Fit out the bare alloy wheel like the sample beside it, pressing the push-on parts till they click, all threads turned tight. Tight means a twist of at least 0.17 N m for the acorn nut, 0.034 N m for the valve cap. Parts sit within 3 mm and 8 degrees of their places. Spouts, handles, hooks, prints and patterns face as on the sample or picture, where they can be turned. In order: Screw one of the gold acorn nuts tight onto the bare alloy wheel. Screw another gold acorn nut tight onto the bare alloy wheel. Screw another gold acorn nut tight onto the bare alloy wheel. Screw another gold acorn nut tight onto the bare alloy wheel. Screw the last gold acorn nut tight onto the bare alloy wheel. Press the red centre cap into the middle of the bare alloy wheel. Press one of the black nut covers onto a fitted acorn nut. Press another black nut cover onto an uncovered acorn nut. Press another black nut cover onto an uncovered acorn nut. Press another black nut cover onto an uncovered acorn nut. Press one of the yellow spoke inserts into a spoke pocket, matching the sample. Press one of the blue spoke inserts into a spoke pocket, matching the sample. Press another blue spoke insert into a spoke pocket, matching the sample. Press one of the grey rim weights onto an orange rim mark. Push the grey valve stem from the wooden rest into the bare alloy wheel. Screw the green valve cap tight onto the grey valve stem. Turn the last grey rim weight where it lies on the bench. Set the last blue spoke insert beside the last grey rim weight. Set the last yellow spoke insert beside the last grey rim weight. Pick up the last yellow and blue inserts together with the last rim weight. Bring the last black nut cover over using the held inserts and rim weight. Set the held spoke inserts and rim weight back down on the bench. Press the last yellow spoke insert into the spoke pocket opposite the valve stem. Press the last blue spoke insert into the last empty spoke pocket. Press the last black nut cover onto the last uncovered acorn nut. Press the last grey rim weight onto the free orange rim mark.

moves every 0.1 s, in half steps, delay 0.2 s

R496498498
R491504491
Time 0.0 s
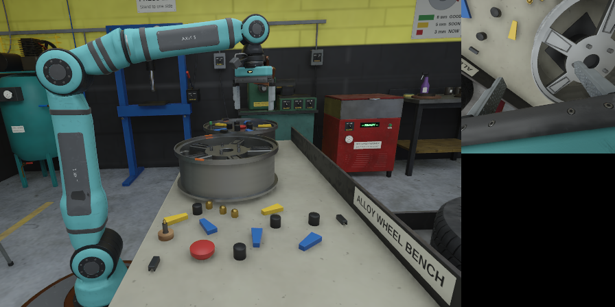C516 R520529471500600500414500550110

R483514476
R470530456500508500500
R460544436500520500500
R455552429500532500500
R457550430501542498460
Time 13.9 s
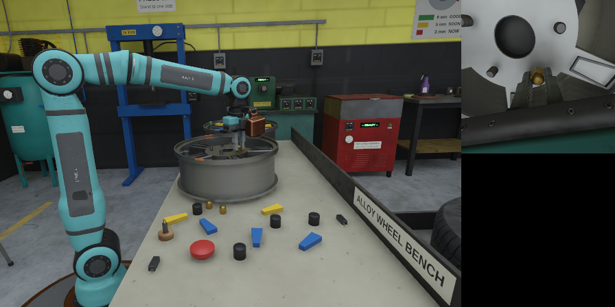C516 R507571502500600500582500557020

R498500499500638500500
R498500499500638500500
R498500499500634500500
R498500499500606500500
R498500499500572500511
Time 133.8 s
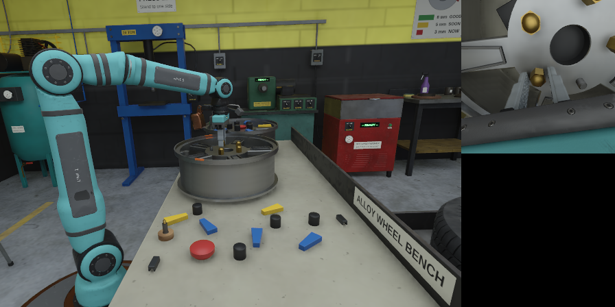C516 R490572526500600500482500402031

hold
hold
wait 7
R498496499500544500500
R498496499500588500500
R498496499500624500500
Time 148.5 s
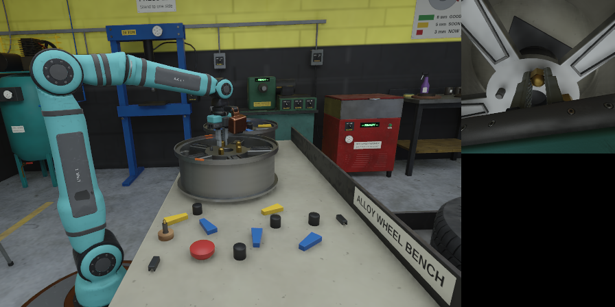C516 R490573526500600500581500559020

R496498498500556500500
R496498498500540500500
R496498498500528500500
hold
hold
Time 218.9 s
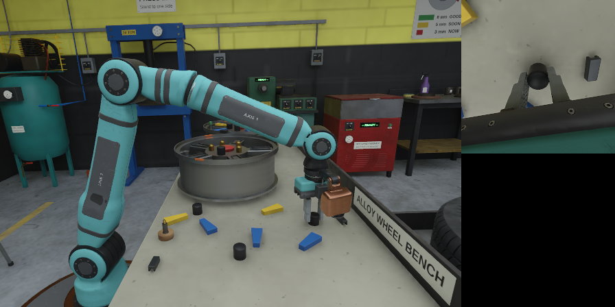C516 R560605428500600500598500520030

R452410565500498500500
R446404574500496500500
R444402577
R444400577502496501500
R444400577502494501500
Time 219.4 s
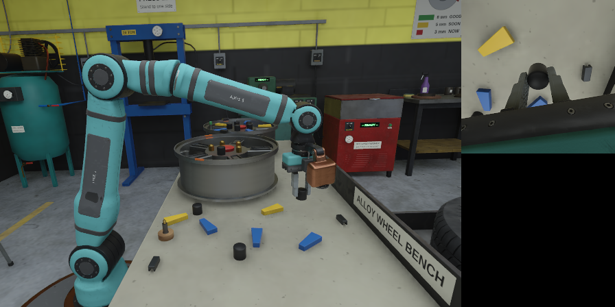C516 R551588439500600499598500521030

R442402576
R440406580500494500500
R439410583500494500500
R435420591
R431434595502494501500
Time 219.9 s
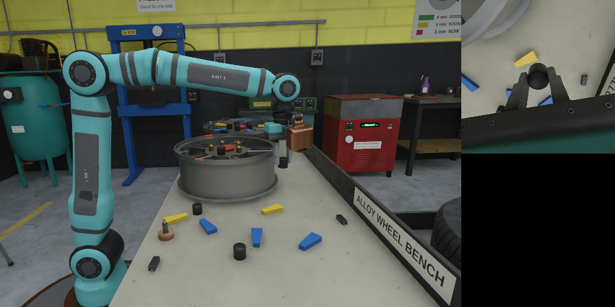C516 R541570454500600500597500524030

R425452601
R423468605502494501500
R422482609
R421494610502494501500
R422502609
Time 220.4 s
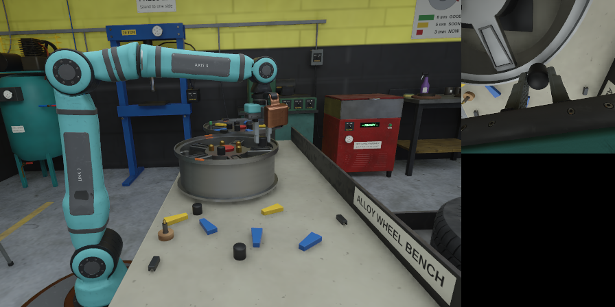C516 R527558474500600500596500528030

R425508601
R434516588
R448520570
R465526548
R480526528500498500500
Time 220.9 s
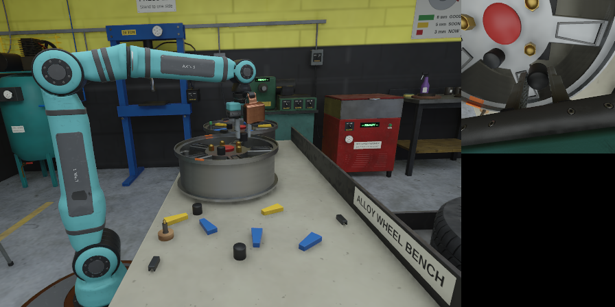C516 R510558498500600500595500530030

hold
R495508502
hold
hold
hold
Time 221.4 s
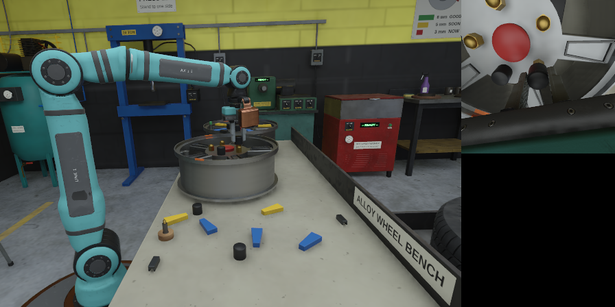C516 R507563503500600500595500531030

hold
R498500499
R498504499
R498508499
R498508499
R498508499
R498510499
R497510501
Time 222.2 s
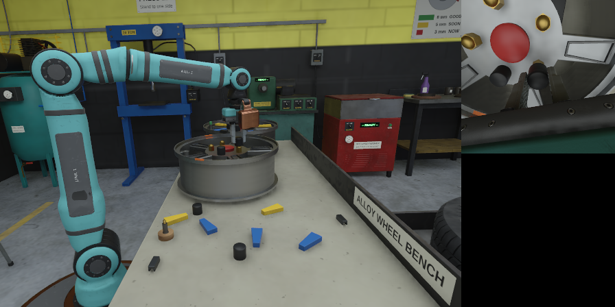C516 R507564502500600500595500531030

R496510500
R496510500
R496510498
R498510499
R498510499
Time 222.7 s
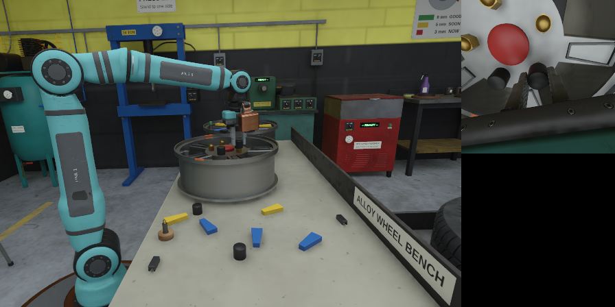C516 R507567503500600500595500531030

R498510499
R498510499
R498510499
R498510499
hold
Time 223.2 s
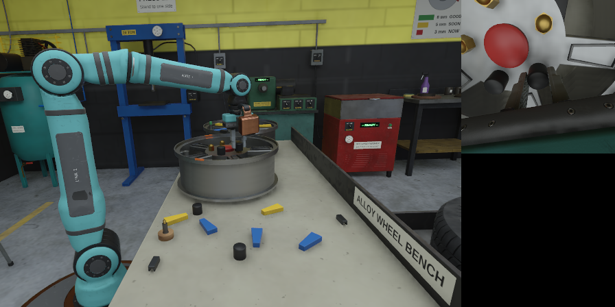C516 R507569503500600500595500531030

hold
hold
R498506499
R497512501
R497518501
R497524501
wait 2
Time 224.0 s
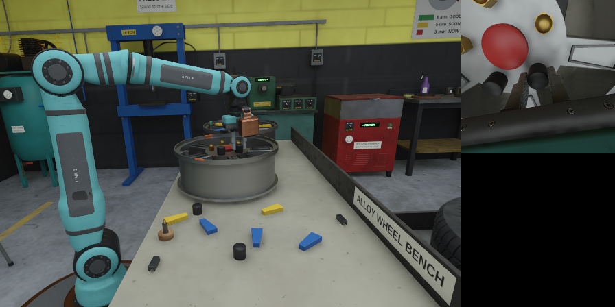C516 R507571503500600500595500531030

hold
R498510499
R496500498
R496496500
R496492500
hold
hold
hold
R496496498
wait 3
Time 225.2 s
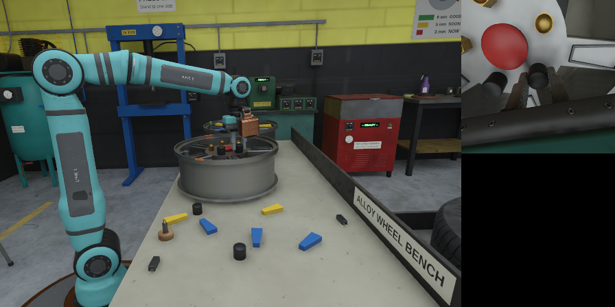C516 R507571502500600500595500531030

R498498499
hold
hold
hold
R498498499500500500510
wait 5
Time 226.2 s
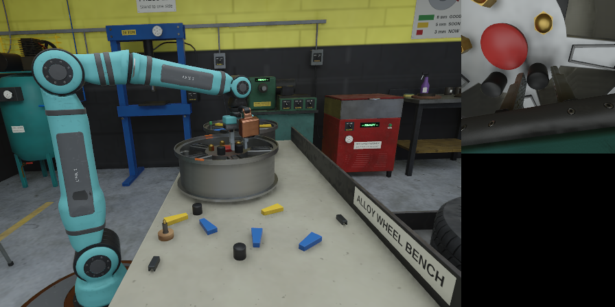C516 R507571502500600500595500531040

R496474498
R496454489
R494438462
R493440428
R493456396
R494472377500498500509
R495486366
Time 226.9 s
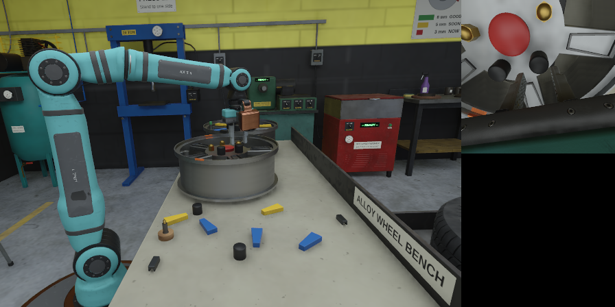C516 R507564499500600500595500531040

R493492360500496500500
R493498360
R493502360498496499500
R494510363498496499500
R494518363498496499500
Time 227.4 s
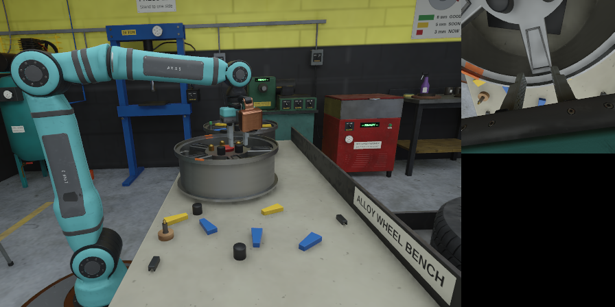C516 R506560471500600501594500533040

R494532368498496499500
R493544369498496499500
R493558374498496499500
R493566378498496499500
R494572381498496499500
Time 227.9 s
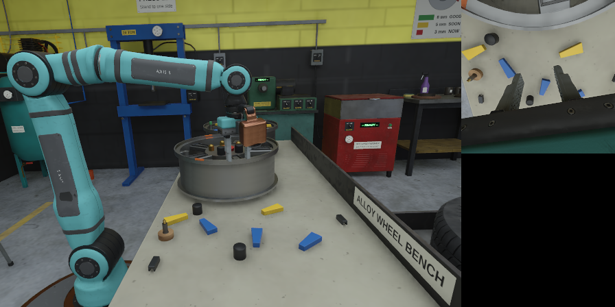C516 R506563445500600501594500535049

R495576384498496499500
R495578384498496499500
R494576386497496501500
R493574387497496501500
R495572393
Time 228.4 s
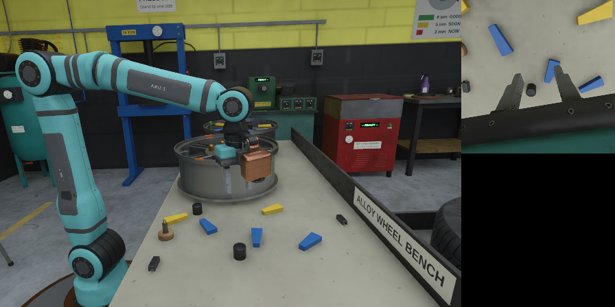C516 R505579418500600501592499538049

R496564404498498499500
R495554420
R496538440
R496526458
R498514477
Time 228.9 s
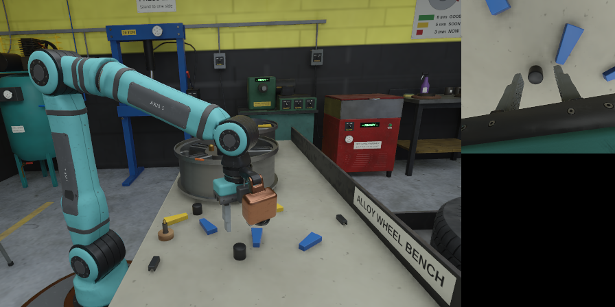C516 R504594397500600501592500540049

hold
hold
hold
R498512499
R498528499
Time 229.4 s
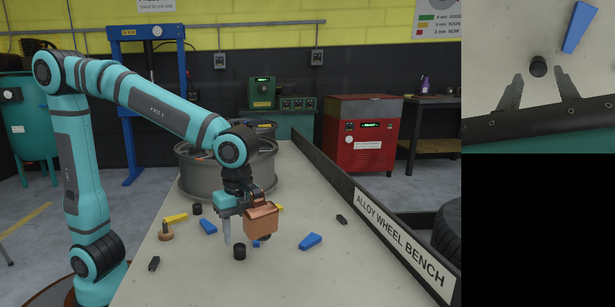C516 R504597391500600500592500540049

R498540499
R497540501
R498530499
R497520501
R496510498
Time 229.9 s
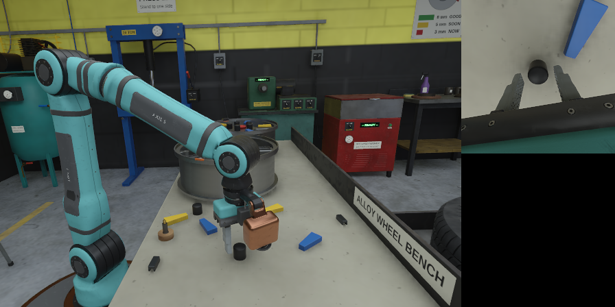C516 R504604391500600500592500540049

hold
hold
R498498499
R498498499500500500460
R498498499500500500460
R498498499500500500460
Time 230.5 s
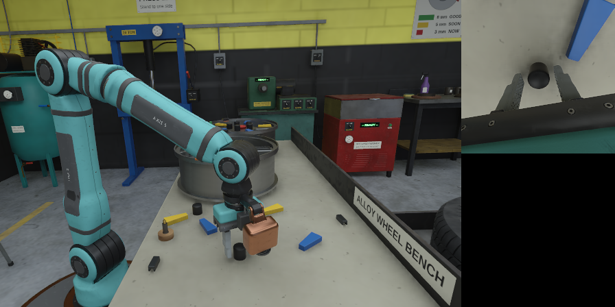C516 R504606391500600500592500540049

hold
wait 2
R495482511
R493464523
R489440550
R483428570500498500500
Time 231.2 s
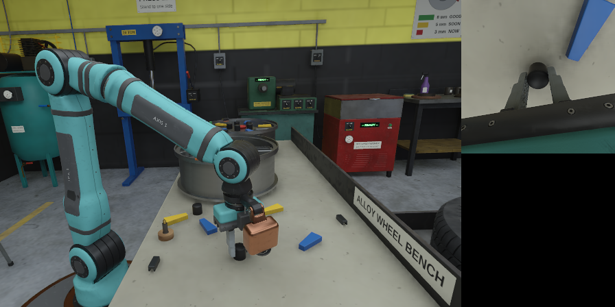C516 R504606392500600500592500540031

R480418590500492500500
R477416600500488500500
R476414607501484498500
R475414608503482499500
R475414608503482499500
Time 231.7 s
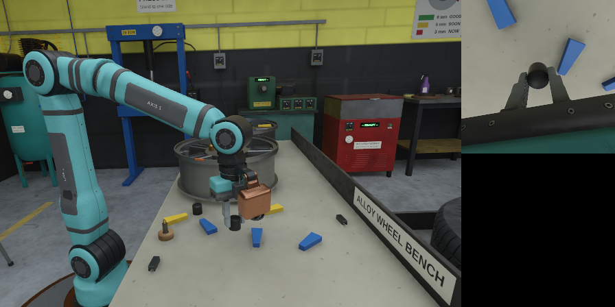C516 R501592406500600499590501543031

R475414608502480501500
R475414608502480501500
R477414609502480501500
R475418613502480501500
R475424615502480501500
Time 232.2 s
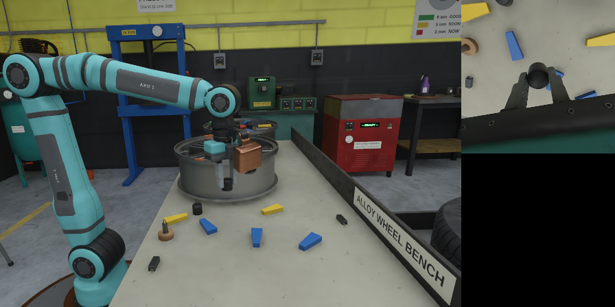C516 R496574429500600499584500555031

R474436621502480501500
R474448625503480499500
R473464632503480499500
R472476633502480501500
R471486635502480501500
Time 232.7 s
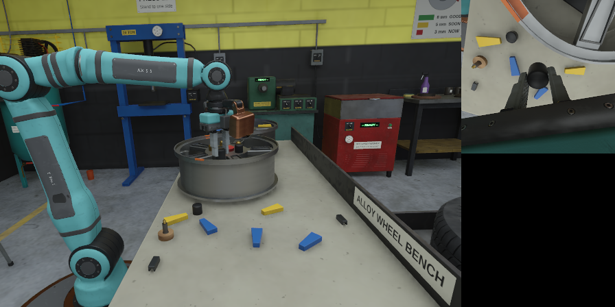C516 R492559453500600499575500566031

R470494637502480501500
R470500637503482499500
R470502637502484501500
R472506633502486501500
R475510628502490501500
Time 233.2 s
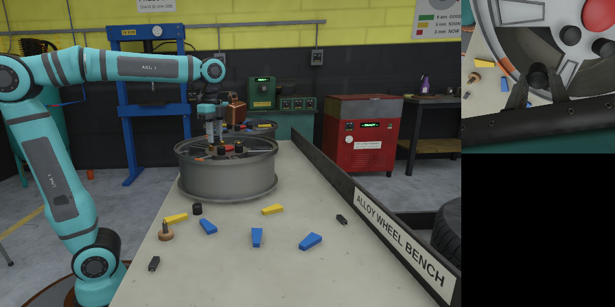C516 R486557478500600499566501575031

R476516611502492501500
R480520590
R485524562
R493526537
R496518516
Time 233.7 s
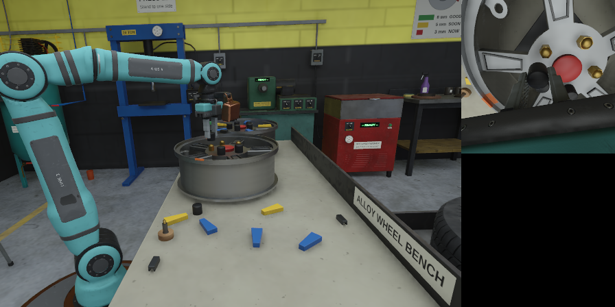C516 R481559506500600499559501581031

hold
hold
hold
hold
hold
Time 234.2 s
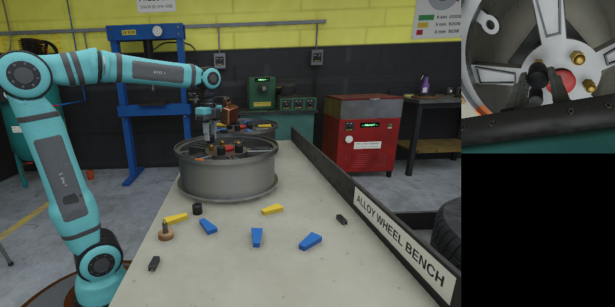C516 R480563511500600500559500581031

hold
R500500500
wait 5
R499502497
R499506497
R499510497
R498512499
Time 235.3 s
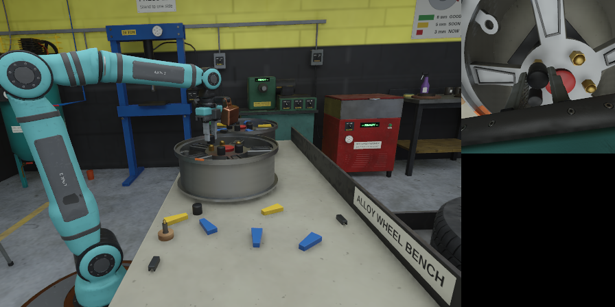C516 R480563511500600500559500581031

R498512499
R498512499
R498512499
R498512499
R498512499
